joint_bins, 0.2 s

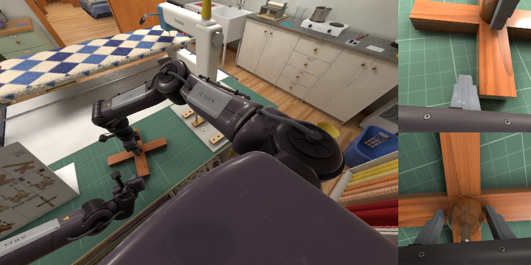R joints 90 4 -120 58 -64 15 75, 574 -50 49, 0 0 -100, 95 -30 0, 63. L joints 80 30 -131 112 -5 -56 -63, 462 37 20, 67 -24 -71, -33 -94 0, 0. Torso joints 778. Base. Head -44 54. Camera 110 -50 659, 42 -41 -81, -69 -72 0

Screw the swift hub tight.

136 124 111 133 142 140 53 146 128 128 128 128 128 128 128 0 128 128 128 128 128 128
